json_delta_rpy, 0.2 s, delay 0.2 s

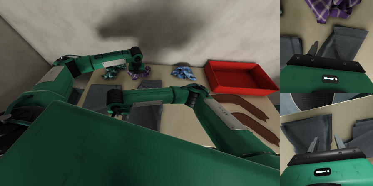R 274 178 138, 0 0 -100, -19 98 0, 55. L 615 196 134, 11 2 -99, 20 -98 0, 55. Base. Head 17 57. Camera 122 22 697, 51 16 -84, 29 -96 0

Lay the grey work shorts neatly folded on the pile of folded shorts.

{"right": {"position": {"x": 0.3, "y": -0.8, "z": 0.1}}}
